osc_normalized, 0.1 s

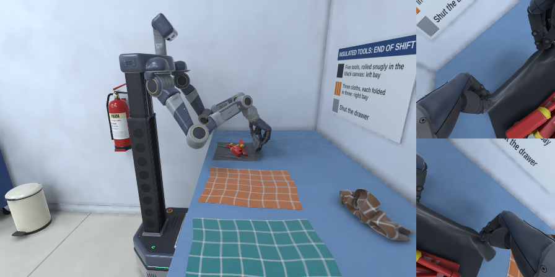R 564 -96 909, -8 6 -99, 100 7 -7, 0, tips 17 49 124, 23 57 127, 4 48 126, -12 47 122, -28 49 110. L 546 97 895, -8 -7 -99, -99 7 8, 0, tips 15 -39 125, 22 -51 126, 4 -50 126, -13 -47 121, -27 -49 109. Base. Camera 420 -1226 1282, -12 95 -30, 99 11 -4

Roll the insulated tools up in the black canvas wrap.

[0.048, 0.000, -0.046, -0.004, 0.039, 0.000, 1.00, 0.000, 0.000, 0.000, 0.000, 0.000, 0.000, 0.000, 0.000, 0.000, 0.000, 0.000, 0.000, 0.000, 0.000, 0.000, 0.036, -0.001, -0.034, 0.007, 0.039, 0.001, 1.00, 0.000, 0.000, 0.000, 0.000, 0.000, 0.000, 0.000, 0.000, 0.000, 0.000, 0.000, 0.000, 0.000, 0.000, 0.000, 0.000, 0.000, 0.000]
